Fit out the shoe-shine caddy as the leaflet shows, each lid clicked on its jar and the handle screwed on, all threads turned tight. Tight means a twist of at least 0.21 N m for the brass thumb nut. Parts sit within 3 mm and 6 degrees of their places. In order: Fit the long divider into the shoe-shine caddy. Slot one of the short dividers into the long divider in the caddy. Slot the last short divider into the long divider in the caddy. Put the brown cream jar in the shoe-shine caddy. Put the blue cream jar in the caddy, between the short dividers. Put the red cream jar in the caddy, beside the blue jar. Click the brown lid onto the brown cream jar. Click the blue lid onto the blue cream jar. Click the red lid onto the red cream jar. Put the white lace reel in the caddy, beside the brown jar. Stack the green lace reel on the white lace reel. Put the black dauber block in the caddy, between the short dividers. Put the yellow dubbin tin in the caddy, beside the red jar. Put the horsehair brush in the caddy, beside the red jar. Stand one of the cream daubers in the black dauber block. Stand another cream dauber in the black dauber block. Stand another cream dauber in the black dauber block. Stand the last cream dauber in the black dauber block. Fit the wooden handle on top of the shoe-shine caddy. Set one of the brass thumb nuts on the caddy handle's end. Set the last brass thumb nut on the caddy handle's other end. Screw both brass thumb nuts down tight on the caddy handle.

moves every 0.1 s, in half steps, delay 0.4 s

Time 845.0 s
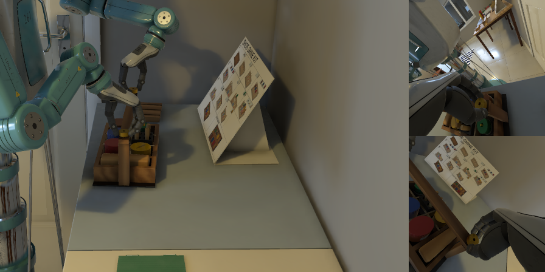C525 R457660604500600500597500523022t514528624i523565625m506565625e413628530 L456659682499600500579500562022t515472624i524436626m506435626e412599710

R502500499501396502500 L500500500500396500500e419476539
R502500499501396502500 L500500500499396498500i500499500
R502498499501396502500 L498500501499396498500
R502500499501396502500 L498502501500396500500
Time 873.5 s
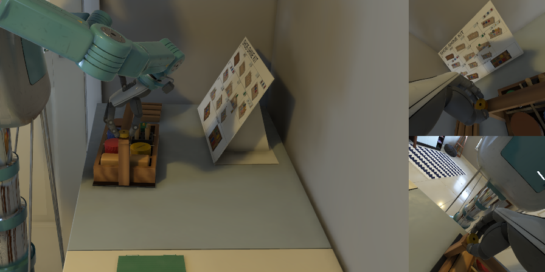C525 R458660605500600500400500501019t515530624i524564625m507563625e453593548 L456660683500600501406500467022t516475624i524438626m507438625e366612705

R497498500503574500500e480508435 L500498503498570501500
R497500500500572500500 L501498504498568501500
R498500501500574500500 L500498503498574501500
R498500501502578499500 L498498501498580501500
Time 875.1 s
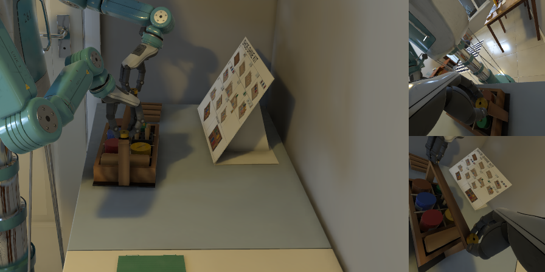C525 R458660604499600500587500549018t514530624i524564625m506563625e421623523 L456660682500600500566500575018t514471624i524437625m506439626e411596712

Lt502483495
hold
Le495512496
Le492522489
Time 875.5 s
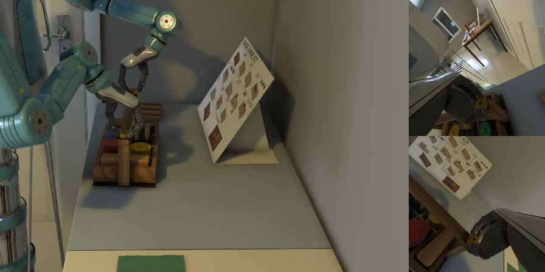C525 R457660604500600500600500508019t514530624i524564625m506563625e415626532 L456660682499600500591501542018t514471624i524436625m506438626e416596709

Rt505521493 Le490524487
hold
hold
R502498503500504500500t503519494m500492497 L501498504502502499500t502484495i498510497m499510495
R502498503500506500500t501509498i499496499m500497499 L500496507502504499500t501493498i499504499m500505498
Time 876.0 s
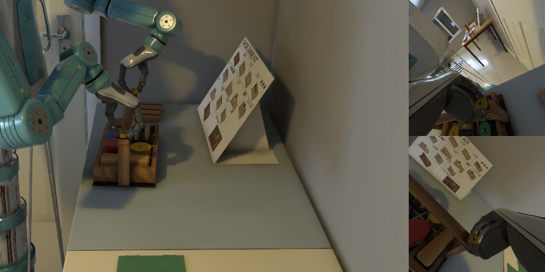C525 R457660604500600500600500508019t514530624i524564625m506563625e415627532 L456660682499600500591501542018t514471624i524437625m506439626e415598707

R501498502500498500500t499500500i500501500m500501500 L502496506502496499500t500501500i500499500m501500500e500488510
R501498502500482500500t500499500m500501500 L502496506502482499500m501499500e495484516
R501500502500450500500t500499500i500502500m500502500e529484453 L501498504502450499500t500502500i500499500m500499500e482480529
R501500502500422500500t500499500i500502500m500502500 L500500503502420499500t500502500i500499500m500500499
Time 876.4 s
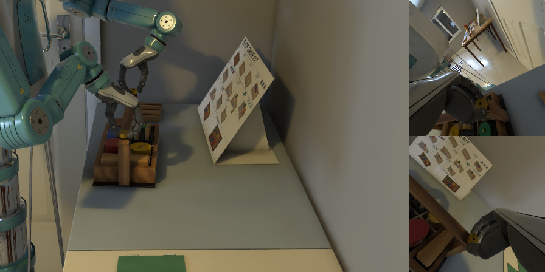C525 R457660604500600500600500507019t515530625i524564625m506563625e415627532 L456660682500600500591501541018t514471624i524437625m506439625e415600706

R500500500500406500500i500502500m500502500 L501500502499402498500t500503500i500498500m500500499
R499502498501400502500t500499499i501500500e565444423 L502500499499396498500t500501500
R499502498501396502500i500499500 L503500500499394498500m499503498
R502500499501396502500 L501500502499394498500
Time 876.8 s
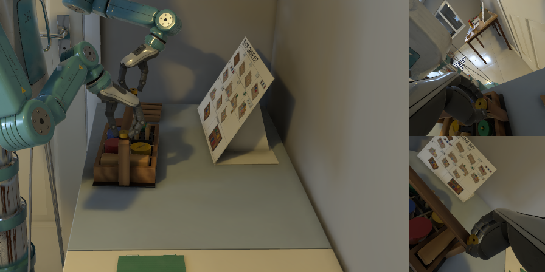C525 R458660604500600500597500523023t515527625i524565625m506564625e418625528 L456660683500600501584500554023t514473624i524435625m507434627e413597710

R502500499501398502500 L500500500499394498500i500501500
R500500497500398503500i500501500m500501500 L500498500499396498500m500503499
R502500499500402503500 L501498502499400498500
R503498500501408502500m500501500 L501498502500404497500i500501499m500503499e446460521
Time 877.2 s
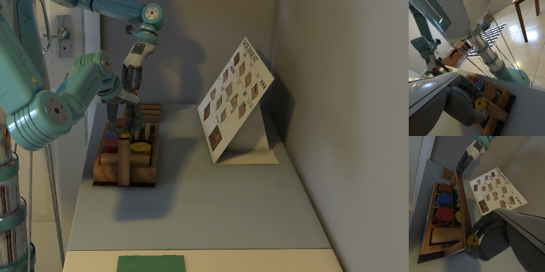C525 R457660605501600499558500582026t515525624i524567625m506566625e431614513 L456660683500600501527499596027t514475624i524433625m507433626e399595717

R500498500501412502500e530482553 L500498497498408497500e444490505
R500500500500414503500 L501498494496412495500e430540478
R498500501500410503500 L501498494498410497500i499502500m500503500e423582448
R501500502500404500500 L500498500500402497500e424606420
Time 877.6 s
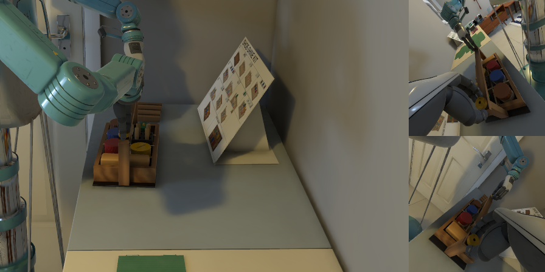C525 R457660604501600499487501599027t515525624i524567625m506567625e446600513 L456660683499600502455498589026t514474624i524432626m506434625e384588724

R500500500500400500500 L501496502500396497500
R500500500500398500500 L501496502499394496500
R500500500499398498500 L501496502499394496500i501500500m501500500
R500500500499396498500 L500496500500394497500
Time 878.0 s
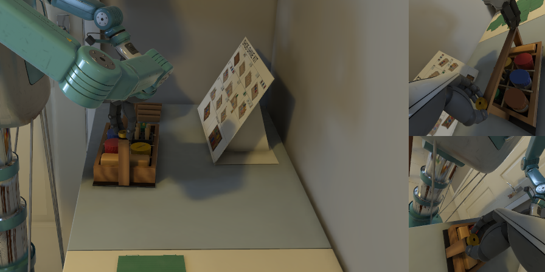C525 R458660604500600500436500577027t515525624i524567625m506568625e452596526 L456660683499600501414498551025t514474624i524433625m506435625e371594720

R502500499499410498500t500504500i500497500m500496500 L502496499502408499500t501497500i500503500m500505500
R502500499499444498500m500495500 L500496497502442499500t501496500i500504500
R502500499499478498500t500504500i500496500m500495500 L500498500500474497500t502500500m500505500
R500502500499500498500t500501500i499500500m500499500 L500498500500496497500i500504500m500500499
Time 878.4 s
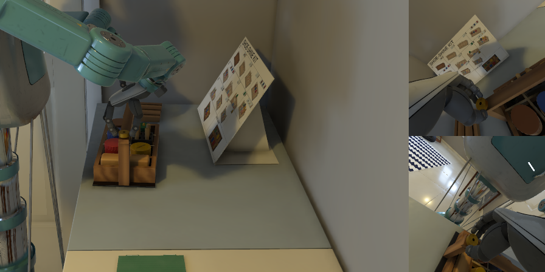C525 R457660605499600501401499514027t515525624i524567625m506568625e454592546 L456660683499600500402499479024t514475624i523434625m506437625e363617696

R500502500499524498500t501509498i499497499m500496498e507498487 L500498500502522499500i500504500
R500502500499560498500t501516495i499493498m500493496 L502500499500562500500t501496500i499500500m499504499
R502500499500590500500t502520493i499491497m500491496 L502500499500590500500t501488498i499503499m499508498
R500500500500602500500t503519494i499491497 L499500498498600501500t501481495i498507497m499510496
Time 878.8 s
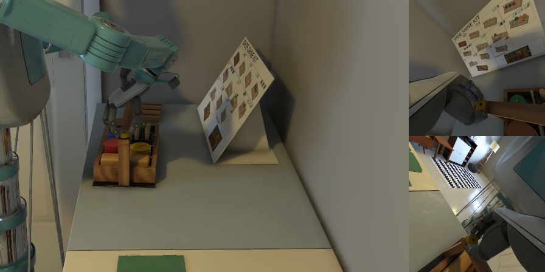C525 R457660604499600501408500461022t515527624i524565625m506564626e453590557 L456660683500600500427500431022t513475624i524437625m507439626e367626679

R500500500500604500500i498490497m499491497e498522398 L499498498498602501500t501478494i499510497m500510496
R499500498501604502500 L499498498498604501500t500480494
R499500498501600502500t504519494 L499498498497602500500i498511496
R499500498501592502500 L497498500496592501500m499510495
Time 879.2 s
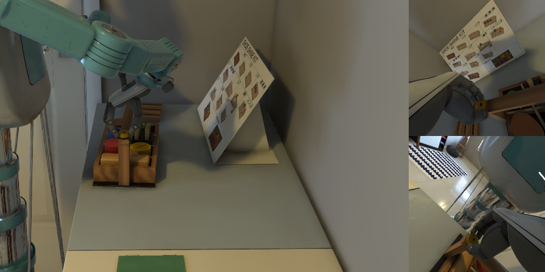C525 R458660605500600500400500499019t514530624i524565625m506563624e454592548 L456660683500600502407500464020t515474624i524437626m506441625e363619693

R499500498502586499500 L497500502498582501500
R499500498502586499500 L498500504500582503500
R497500500502588499500e462524446 L498498504498588501500
R498500501500592500500e448542459 L498498504498594501500
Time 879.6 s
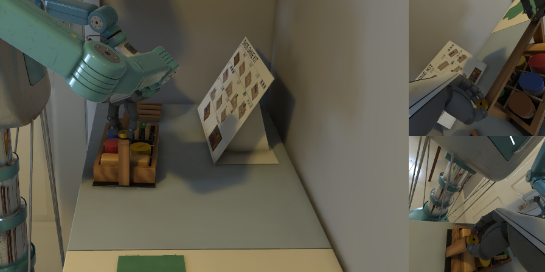C525 R458660604500600499426501567018t514530624i523564625m506562625e452596527 L456660683500600502408499539018t514472624i524438625m507441626e369597719

R498500501500598500500 L498498504500598500500t499483494m500511495
R498500501502602499500 L498498504501602502500
R498500501502604499500 L498498504501604502500
R498500501502606499500 L498498504501604502500
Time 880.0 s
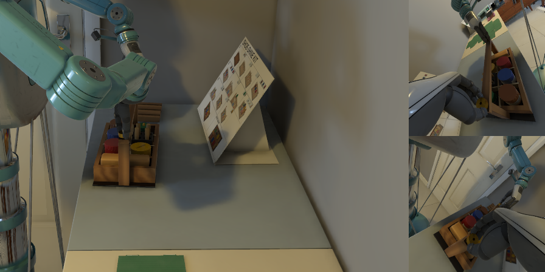C525 R458660604500600499481501598018t514530624i523565625m505562625e446600514 L456660682500600501448499585018t515471624i523436625m506440625e381590723

R500500503500606497500 L499498506501604502500e583504467
R500500503499604498500 L499498506501604502500
R500500503499604498500e450542589 L502498506503604500500e570492469
R500498503499582498500 L502496506504580502500e551484481
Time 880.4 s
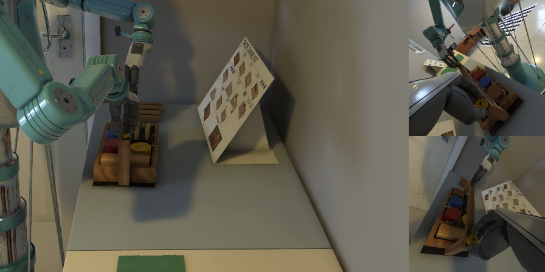C525 R458660604499600499543501590018t514530624i523565625m505562625e432613512 L456660682501600500509499600018t514471624i523436625m506439626e396597717

R500498503499542498500 L502496506503540500500
hold
hold
L500500500500500500500
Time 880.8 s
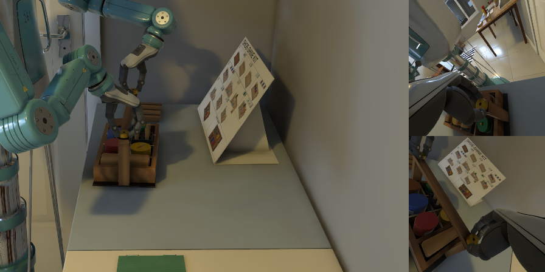C525 R458660604499600500596501527018t514530624i523564625m505562625e419624527 L456660682501600499582500558018t513471624i523437625m506439626e412597710

hold
hold
hold
L500500500500500500500
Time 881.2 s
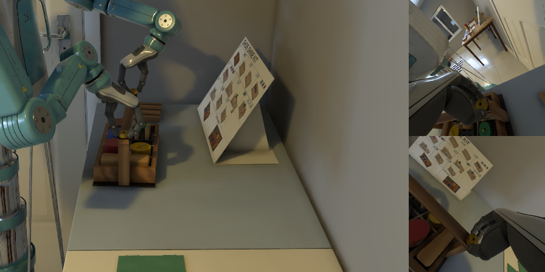C525 R457660604500600500600500508018t514530624i523564625m505562625e417626532 L456660682500600500591500542018t512471623i523437625m506439626e415596709

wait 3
Rt504518494m500493497 L501500502t503483495i499510497m500510496
R501500502500504500500t502509498i499495499m500496499 L502498503502504499500t501492498i500505498m500505498
R501500502500506500500t500499500i500501500m500500501 L505496506503504500500t499500500i499500500m499500500e507490502
R501500502500498500500m500501500 L505496506503496500500t499501500i499499500m500499500e505486506
R500500500500482500500t500499500i500502500m500502500 L504498505502486499500t500502500i499499500m500499500e497488510
R500500500500452500500t500499500i500502500m500502499 L502500503502476499500t500503500i500499499m500499499
R501500502500424500500 L501500504500468500500i500499499
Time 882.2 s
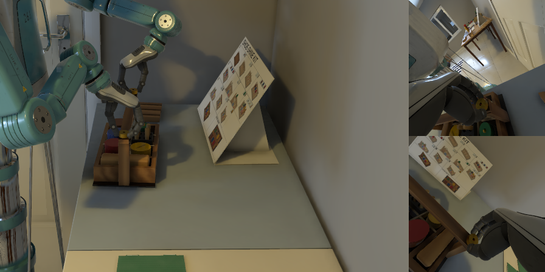C525 R458660604500600500600500507019t514529624i523565625m505563625e417626532 L456660682500600500591500541019t513472624i524437625m506440626e415596709

R500500500500406500500t500499500e555458420 L502500503500460500500t500501500
R500500500501400502500i500499500 L501500502500456500500t500499500
R502500499501398502500 L500500500499454498500
R502500499501398502500 L501500502499454498500
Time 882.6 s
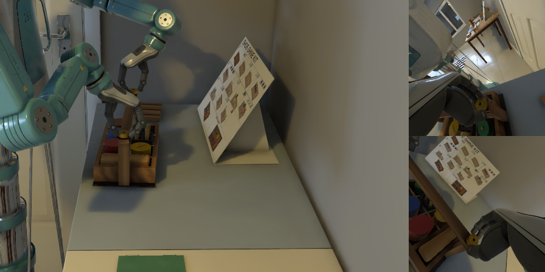C525 R458660604500600499595500530024t514527624i523567625m505565625e419625528 L456660682500600501585500552025t512475624i523434625m506435626e415594711

R502500499501398502500i500499500 L501500502500454500500m500503499
R502498499501398502500 L501500502500454500500m501504498
R504498499501400502500 L501500502499456498500
R503498500500402503500 L501500502499456498500
